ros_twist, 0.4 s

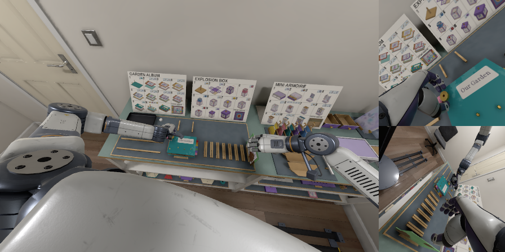R 469 -189 222, 35 7 -93, -25 97 -2, 60, tips 15 9 125, 21 84 125, 4 84 125, -12 85 122, -27 87 109. L 464 276 69, 0 -1 -100, -98 -20 0, 30, tips 15 -24 124, 24 -69 125, 6 -70 125, -10 -40 62, -22 -39 55. Base. Head 21 55. Camera 117 26 771, 54 20 -82, 36 -93 0

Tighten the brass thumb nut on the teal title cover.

right_twist: {linear: {x: 0.000, y: 0.000, z: 0.000}, angular: {x: 0.00, y: 0.00, z: 0.00}}
right_gripper: {position: 0.059}
right_thumb: {thumb_x: 0.000, thumb_y: 0.000, thumb_z: 0.000}
right_index: {index_x: 0.000, index_y: 0.000, index_z: 0.000}
right_middle: {middle_x: 0.000, middle_y: 0.000, middle_z: 0.000}
right_ring: {ring_x: 0.000, ring_y: 0.000, ring_z: 0.000}
right_little: {little_x: 0.000, little_y: 0.000, little_z: 0.000}
left_twist: {linear: {x: -0.001, y: 0.001, z: -0.001}, angular: {x: 0.00, y: 0.00, z: 2.09}}
left_gripper: {position: 0.026}
left_thumb: {thumb_x: 0.001, thumb_y: -0.007, thumb_z: 0.000}
left_index: {index_x: 0.000, index_y: 0.010, index_z: 0.000}
left_middle: {middle_x: 0.001, middle_y: 0.006, middle_z: 0.000}
left_ring: {ring_x: 0.000, ring_y: 0.000, ring_z: 0.011}
left_little: {little_x: -0.001, little_y: -0.002, little_z: 0.006}
cmd_vel: {linear: {x: 0.000, y: 0.000}, angular: {z: 0.000}}
head: {pan: 0.00, tilt: 0.00}
